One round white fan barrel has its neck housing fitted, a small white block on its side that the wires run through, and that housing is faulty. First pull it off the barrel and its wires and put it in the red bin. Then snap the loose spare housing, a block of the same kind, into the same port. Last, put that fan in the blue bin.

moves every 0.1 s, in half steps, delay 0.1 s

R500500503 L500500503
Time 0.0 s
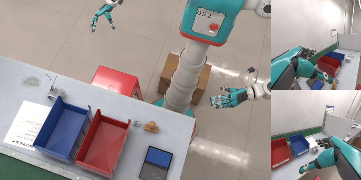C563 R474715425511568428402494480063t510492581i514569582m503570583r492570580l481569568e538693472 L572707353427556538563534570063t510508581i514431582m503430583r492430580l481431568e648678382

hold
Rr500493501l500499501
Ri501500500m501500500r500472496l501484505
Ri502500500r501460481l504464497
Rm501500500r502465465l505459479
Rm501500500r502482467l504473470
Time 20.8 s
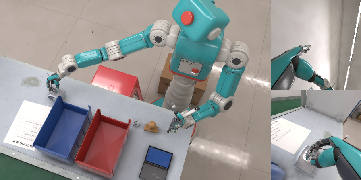C563 R414787396491580441406514533019t510515582i516544583m504545583r494526541l486526537e486753427 L537726343445422530506532594063t510525570i514411570m503412571r492412568l480417555e599772378

Rr500500498
hold
Rr500500498l500500498
hold
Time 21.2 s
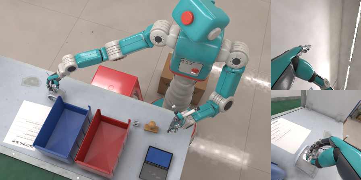C563 R414787396491580441406514533019t510515582i516545583m504545583r494526540l487526536e486753427 L537726343445422530506532594063t510525570i514411570m503412571r492412568l480417555e599772378

hold
hold
hold
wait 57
R504470501 L504496504500500503500t500496504i500507504m500505504r500505504l501503504
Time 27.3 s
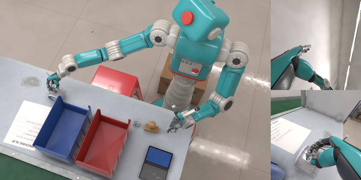C563 R414787396491580441406514533019t510515582i516545583m504545583r494526538l486526534e486753427 L537726343445422530506532594063t510525570i514411570m503412571r492412568l480417555e599772378

R504440501499500501500 L504494507501500504500i500507504
R503418500496498504500 L503494508503500506500i500506503m500505504r500505504
R501406499493494507500t502518494i499490497r500501499l500501500 L503494508503500506500t500498502i501501500
R498392493488486516500t502520494i499489497m500490496 L503492508502500507500i501499498
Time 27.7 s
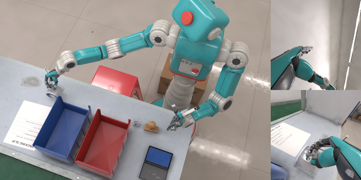C563 R414775395490579440406513531019t510515582i516545583m504545583r494526538l486526534e484752430 L537725344447420529505531595063t510521574i513420577m503417575r492417572l481420558e597772379

R497384489482480524500t502522492i499488496m500489495 L503492508502502507500t500499500i501499498
R503382486478476529500t502523492 L504492510i500498498
R508384483478474529500i498488496m500488495r499501500l500501500 L504494510501500504500i500498498
R519386477479472527500 L504492510503500506500i500498497
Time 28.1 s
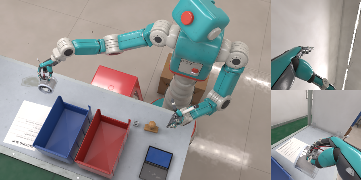C563 R413754393488570430402502519019t509515582i516544583m504544583r494527537l486526534e483748432 L537724346450418529505531595063t510520574i514421577m503418576r492417573l481420559e596772380

R528388471482470527500 L503492508503502508500i500498497
R536390468484470526500 L503492508502502507500i500498497
R545394468485468524500 L503492508503500506500i500498497
R555400466485466524500 L504492510503500506500i500498497
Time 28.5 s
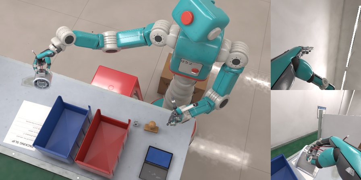C563 R418731387492558419401484499019t509515582i515544583m505544583r493528538l486527534e480743431 L537722347454416528504529595063t510520574i514420577m503418576r492417573l481420559e595773382

R563406463488464524500 L503492511503500508500i500498498
R570412459489464523500 L503492511502502507500i500498498
R576416459491462521500 L503492508503502506500i500498498
R584424459492462517500 L504494507503500506500i500498497
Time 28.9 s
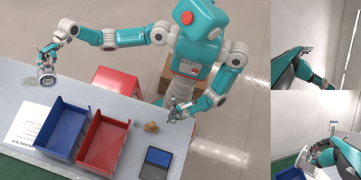C563 R432709377506549413410465474019t509515582i515544583m505544583r493528538l486527534e478737430 L537721349459413526503527596063t510520574i514421577m503418576r492417573l481420559e593773384

R591434460493460516500e493470496 L503494508501500504500i500498497
R595442459495460514500 L503494508501500504500i500498497
R598446459496460513500 L504494507501500504500i500498497
R604454461499458510500 L504494507501500504500i501498497
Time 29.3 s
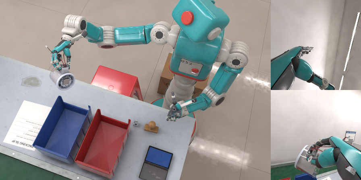C563 R451695369525547415425454452019t509515582i515544583m505544583r493528538l486527534e477731428 L537720350462411525502526597063t510520574i513421577m503418576r492417573l481420559e591774385

R608464465500458508500 L503494506501502504500
R613472467500456506500 L503494506501502504500e496498493
R614476468501456504500 L503496506501500504500i500499499e497496492
R615484469504458501500 L503496506
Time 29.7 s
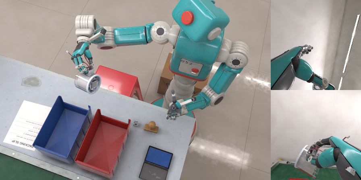C563 R474688362546550426445450432019t509515582i515544583m505544583r493528538l486527534e477727421 L538719351464410524503525597063t510520574i514419575m503418576r492417573l481420559e591773385

R618492475508458500500
R620498479511456497500
R619502484513458496500
R617510488515458493500 L504500501
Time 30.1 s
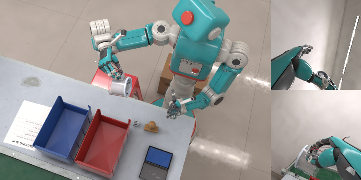C563 R498687358566554447469455416019t509515582i515544583m505544583r493528538l486527534e479726411 L538718352465409524502525597063t510520574i514418575m503418576r492417573l481420559e591773385

R616516492518460490500
R606522497517464488500
R592528497514472491500
R568538493511480494500
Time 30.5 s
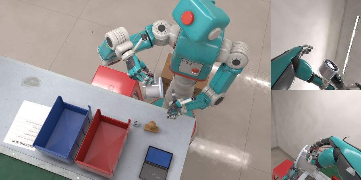C563 R519691357579554470488466407019t509515582i515544583m505544583r493528538l486527534e482726404 L538719351465409524502525597063t510520574i514418575m503418576r492417573l481420559e591773385

R549550489506490497500
R535558487501496499500
R528560485
R524554487
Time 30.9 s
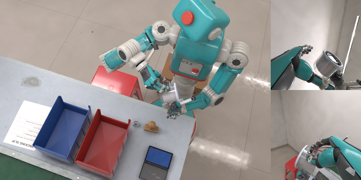C563 R530702355583553481496471404019t509515582i515544583m505544583r493528538l486527534e484735402 L538719352465409524502525597063t510520574i514418575m503418576r492417573l481420559e591773385

R521544490t503518495i499491498m499491497r500501499l500500499
R514524494
R507508498
hold
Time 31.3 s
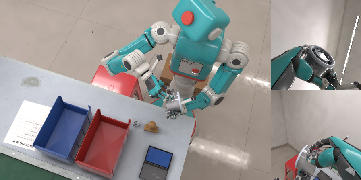C563 R534710353583553481496471404019t509515582i515544583m505544583r493529537l486527533e485739403 L538719352465409524502525597063t510520574i514418575m503418576r492417573l481420559e591773385

Rt502517495
Rt502516496i499492497m499492497
Rt502515497i499492498m499493498
hold
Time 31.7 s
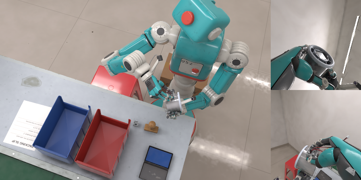C563 R533710353583553481496471404019t509515582i515544583m505544583r493529537l486527533e485739403 L538719352465409524502525597063t510520574i514418575m503418576r492417573l481420559e591773385

R501500501t502517495m499492497
Rt502516496
Rt502514497i500493498m499493498
Rt501512497m500494498r500499501l500500501
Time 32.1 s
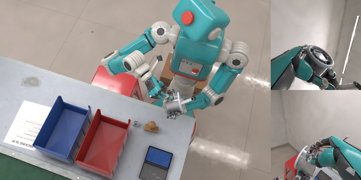C563 R533710353582553481496471404019t509515583i515544583m504544583r493529537l486527533e485739403 L538719352465409524502525597063t510520574i514418575m503418576r492417573l481420559e591773385

Ri500494498
Rt501511498m500495498l500500502
Rt501511498r500500501
Rt502513497i499494498m499494498
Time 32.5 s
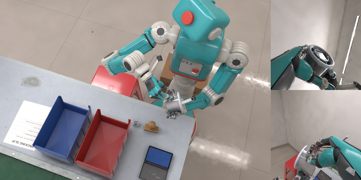C563 R533710353582553481496471404020t509514583i516543583m504544583r493528538l485527535e485739403 L538719352465409524502525597063t510520574i514418575m503418576r492417573l481420559e591773385

R504500501501498496500t502516496i499492498m499493497l501500500
R503500503504496487500t502518496m500492497r500500499l501500499
R501500501505496486500t502519495i499491498
Rt502518495l500500499
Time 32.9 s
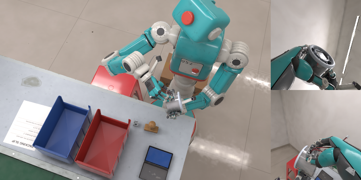C563 R533710353586549483496473404019t509514583i516543583m504544583r493528538l486527535e486741403 L538719352465409524502525597063t510520574i514418575m503418576r492417573l481420559e591773385

Rt502516496i498492498
Rt502513497i498494498m499494498
Rt501511497i499495498m499495498
Rt501510498r500500501l500500501
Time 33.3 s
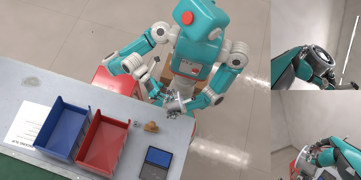C563 R533710353587547484496474404019t509514583i516544583m505544583r493528537l486527534e486741403 L538719352465409524502525597063t510520574i514418575m503418576r492417573l481420559e591773385

Rr500500502
Rt502514497i499493498m500493498
Rt502520495i499491498m499491497r500500501 Li500502501m500502501r500502501l500501501
Rt502520494i499490497r500500499 Lt500496503i500506504m500506504r500505504l501505504
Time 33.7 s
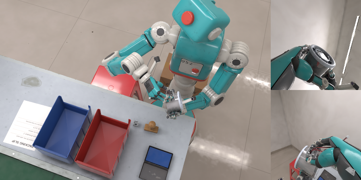C563 R533710353587547484496474404020t509514583i516543583m505543583r493528539l485527535e486741403 L538719352465409524502525597063t510520574i514419575m503418576r492417573l481420559e591773385

Rt502520494m499491496l500500499 Ll501504504
Rt502518495i498491497 Li500505503m500505503r500505503l501504504
Rt502516496i498492498m500493497r500501499 Li500506503m500506503r500507503l500505504
Rt502514497i499493498 Lt500498501i500506503m500506503r500507503l500504503
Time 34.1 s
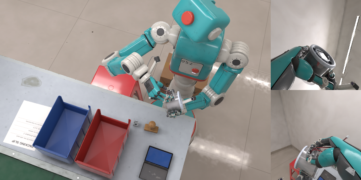C563 R533710353587547484496474404019t509514583i516543583m504544583r493528538l485527534e486741403 L538719352465409524502525597063t510517577i514424579m503423579r492422577l482424562e591773385

Rt502513497i499494498m500494498 Lt500497502m500505503r500505503l500507505
Lt500496502i500504502m500505502r500504502
Rt501512497m500495498r500499501l501500501 Lt500496502i500499499m500505501r500504501
Rt501513497m500495498 Lt500496502i500498499m500505500r500505500l500499500
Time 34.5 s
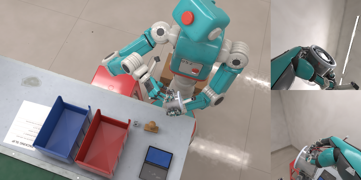C563 R533710353587547484496474404020t510514583i516543583m504543583r493529537l485527534e486741403 L538719351465409524502525597063t510513579i514429581m503431583r492430580l481432568e591773385

Rt501516496i499492498m500493497 Lt500495503m500504500r500505500
Rt501519495i499491498m499492497r500500499 Lt500495502m500505500r500505500
Rt501520494i499490497l500500499 Lt500498501m500501500r500502500l500501500
Rt501520494m499491497 Lt500479503i500509502m500505500r500503501
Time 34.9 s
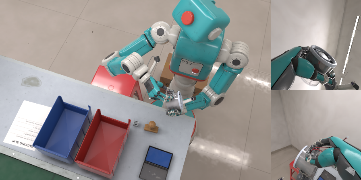C563 R533710353587547484496474403019t511514583i516543583m505543583r493528538l486527535e486741403 L538719351465409524502525597063t510511580i514427580m503434583r492434580l481431567e591773385

Rt501519495i499491497m500492497 Lt501460501i499519504m500511500r500505501l500502501
Lt502450493i499525502m500515499r501508501l500503502
Rt501517495m500493497 Lt501456492m501517498r501510501l500505502
Rt500516496i499492498 Li500523501m501518498
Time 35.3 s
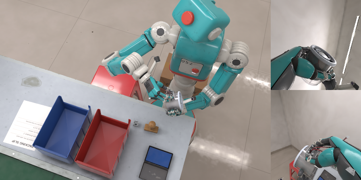C563 R533710353587547484496474404019t511514583i516544583m504543583r493528537l486527534e486741403 L538719352465409524502525597060t511503582i513432581m502434583r491434580l481432568e591773385

Rt500514497i499493498m499494498 Lt499458492l501503502
Ll501498499
Rt500513497 Lm501517499
Rl500500501 Lt499457493i500521502l501500500
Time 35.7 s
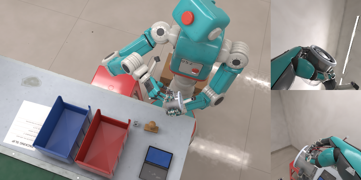C563 R533710353587547484496474404020t511514583i516544583m504543583r493528537l486527534e486741403 L538719351465409524502525597059t511503582i513433581m502435583r492435581l481433569e591773385

Rm500495498r500500501
Lt499457492l499502501
Rt500515497m500494498
hold
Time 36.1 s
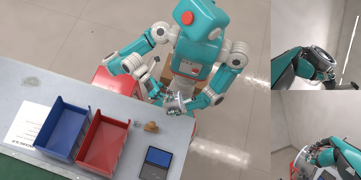C563 R533710353587547484496474404020t511514583i516544583m504543583r493528538l486527535e486741403 L538719352465409524502525597059t510503582i514432582m503435583r492434581l482432568e591773385

Rt500516496i499492498r500500499l500500499
Rt501515496i499493498 Lt500458493i500521501l501500500
hold
Rt501513497
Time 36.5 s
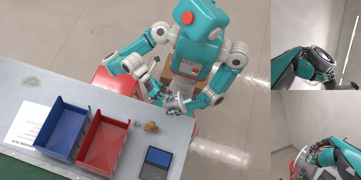C563 R533710353587547484496474404019t510514583i516543583m504543583r493528538l485527534e486741403 L538719351465409524502525597059t509503582i514433582m503435583r492434581l481433568e591773385

Rt501514497l501500501 Li499520501l499502501
Rt501516496l501500500
Ri499492498m500493498
Rr500501500
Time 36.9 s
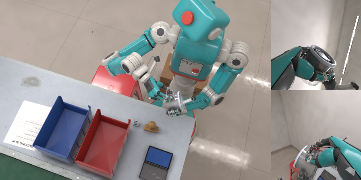C563 R533710353587547484496474404019t510514583i516543583m504543583r493528537l486527534e486741403 L538719351465409524502525597059t509503582i514433582m503435583r492434581l481433568e591773385

L501498501t502458493l499500500
hold
Rt501514497i499493498m499494498
Rt500513497m499495498 Ll501499499
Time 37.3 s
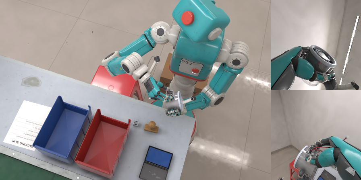C563 R533710353587547484496474404019t510514583i515543583m505543583r494529537l486527534e486741403 L538719351465409524502525597059t509503582i514434582m503435583r492435581l481433568e591773385

Rt500512497i500494498r500499501l500500501
hold
hold
Rt501516496i499492498m500493497
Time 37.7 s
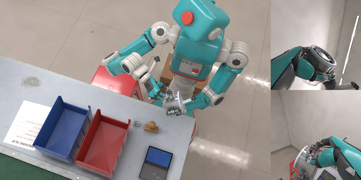C563 R533710353587547484496474404020t510513582i516543583m504543583r494528538l486527535e486741403 L538719351465409524502525597059t509503582i514433582m503435583r492435581l482432567e591773385

Rt501520494i498491497m500491496r500500499 L501496501
Rt502524493i498489497m499490496l500500499
Rt502527490i498487495m499488495r500501499 L503498503
Rt503530488i498485495m499487494 L503498503
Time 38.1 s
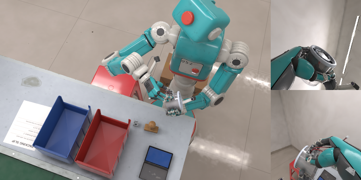C563 R533710353587547484496474404019t510514583i516543583m504543583r494528538l486527534e486741403 L537719351465409524502525597059t509503582i514434582m503435583r492435581l482432567e591773385

Rt504533486i498484494m499485493
Rt502527490i498487495m499488495
R503496503
R503494503t502529488i497486494m498487494
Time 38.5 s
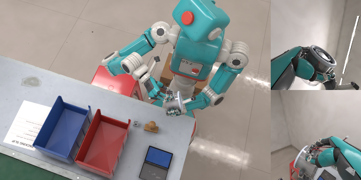C563 R533710353587547484496474403018t510514583i516543583m505542583r494528537l486527534e486741403 L537719351465409524502525597059t509503582i514434582m503435583r492435581l482432567e591773385

R501490504t502528489i498487495
R500490506
R499488504t504529488i499486495
R499488504t505532486i498484494m501486493
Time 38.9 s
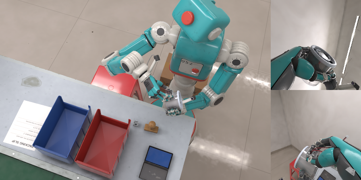C563 R533709353587547484496474403018t508514583i515543583m502543583r494528537l486527534e485740403 L537718352465409524502525597059t509503582i514434582m503435583r492435581l482432567e590773385

R499486504t505534484i498483493m501484492
R497486506t506535482i497482492
R497486506t506536482m500483491
R499488504t506528489i494488496m496486494r500500499 Lt503458493r500510501l500499500
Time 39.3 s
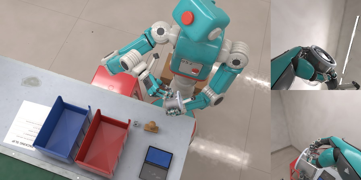C563 R532707354587547484496474404016t504515582i519540582m508543583r494528537l486527534e485739403 L537719352465409524502525597059t509503582i514433582m503435583r492434581l482432567e591773385

R499490504
R499490504
R500490503 Ll500502501
R497486506
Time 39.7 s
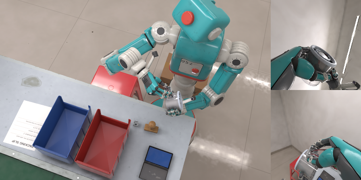C563 R531705354587547484496474404018t507515582i515543584m503543583r494528537l486527534e485737402 L537719352465409524502525597059t511503582i513433582m503435583r491435581l482431567e591773385

R485472510
R473460513
R471460513
R475466512 Lt500459493l500499499
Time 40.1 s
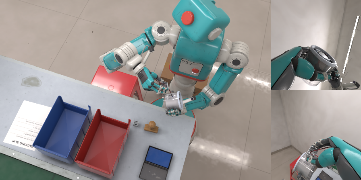C563 R526698356587547484496474404018t508515582i515543584m503543583r494528537l486527534e484733402 L537718352465409524502525597059t511503582i513433582m503435583r491435581l482433568e591773385

R487478507
hold
hold
hold
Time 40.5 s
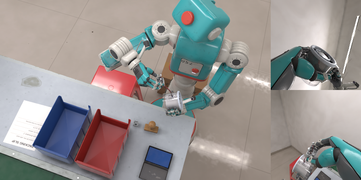C563 R524695357587547484496474404018t508515583i515543584m503543583r494528537l486527534e483731402 L537719351465409524502525597059t510503582i513433582m503435583r491435581l482432567e591773385

hold
hold
hold
R503498503 Lt500459494i501520502r501509501l500499500
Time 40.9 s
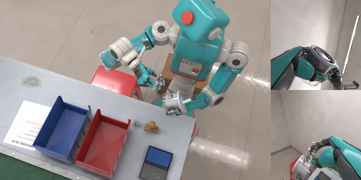C563 R524695357587547484496474404018t508515583i515543584m503543583r494528537l486527534e483731402 L537719352465409524502525597059t510503582i513434582m503435583r491435581l482432567e591773385

R500496503t504526491i499486495m500487494
R497492503t504524492i499487496m500488495
R496490504
R497490506t504523493i498488496 Li499519501l500502501
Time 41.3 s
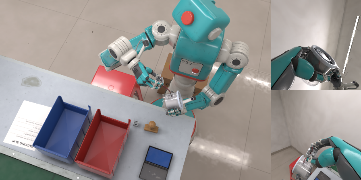C563 R523694357587547484496474404019t508514583i516543584m503543583r494528537l486527534e483730402 L537719352465409524502525597059t508504582i515433582m503435583r492434581l482430567e591773385

R499490504m501489496
R500490503
R500492503t503523493i499489496m501490496
R500494503 Lt503459494m500517498l500499499
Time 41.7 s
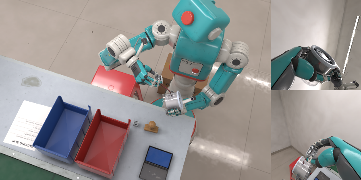C563 R522693357587547484496474404019t508514583i515543584m504543584r494528537l486527534e483729402 L537719352465409524502525597059t508504582i514434582m503435583r492435581l482432568e591773385

R499494504
R499494504
R500492503
R501492504
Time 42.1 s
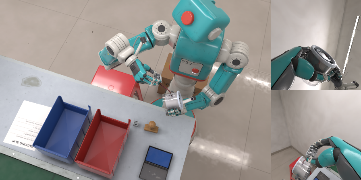C563 R521692358587547484496474404019t508514583i516542583m505543584r494528537l486527534e483728402 L537719352465409524502525597059t509504582i514434582m503435583r492435581l482431567e591773385

R501494504
R499494504
R499492504
R499490504
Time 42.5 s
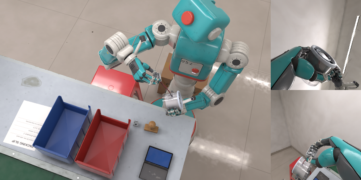C563 R520690358587547484496474404019t508514583i516542583m505543584r494528537l486527534e483727402 L537718352465409524502525597059t509504582i514434582m502435583r492435581l481431567e591773385

R499488504t505523493
R496488504
R496488504t506525492m499488495
R496488504t505527491i498488496m499487494
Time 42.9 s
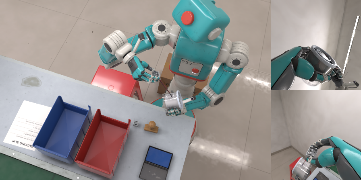C563 R519688359587547484496474403019t508514583i516542583m505543584r494528537l486527534e483725402 L537718352465409524502525597059t509504582i514434582m502435583r492435581l481431567e591773385

R504502501t506529489i498487495m499486493 L504498501
Rt505528489 L504500501
Rm498486493
R503498503 Lt503459494i499519501
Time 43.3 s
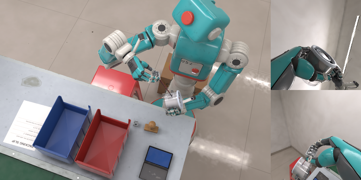C563 R519689358587547484496474404018t509514583i516542583m506543584r494528537l486527534e483726402 L537718352465409524502525597059t510503582i514434582m502435583r492435581l481431567e590773385

hold
hold
hold
hold
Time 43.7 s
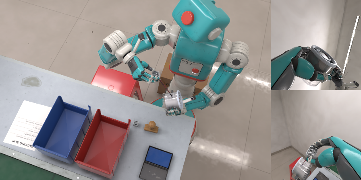C563 R520689359587547484496474404018t509514583i516543583m505543584r494528537l486527534e483726402 L537718352465409524502525597059t511504582i514434582m502435583r492435581l481431567e590773385

R510508498
R518520495
R524522495
R525516497t505525491i499488496m498488494
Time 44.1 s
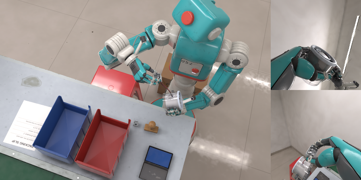C563 R522692358587547484496474404018t510514583i516543583m505543584r494528537l486527534e483728402 L537718352465409524502525597059t512503582i513433582m502435583r492435581l481431567e591773385

R530508498t504522493i499490497m499489495 Lt499459494m501517499
R533500501499498501500
R524498501t501522493m500490496
Lt498459494
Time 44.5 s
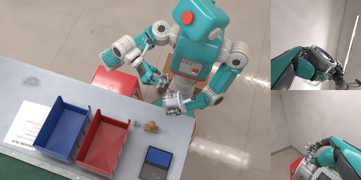C563 R527693357586548484497473404019t512514583i516543584m505542583r494528537l486527534e484729401 L537718352465409524502525597059t511504582i513433582m502435583r492435581l481431567e591773385

hold
hold
hold
hold
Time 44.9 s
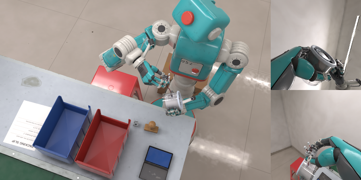C563 R527693357587548484497473404019t511514583i516543584m504543584r494528537l486527534e484729400 L537718352465409524502525597059t509503582i514433582m502435584r492434581l481431567e591773385

hold
hold
R503496503
R503494503t500522493
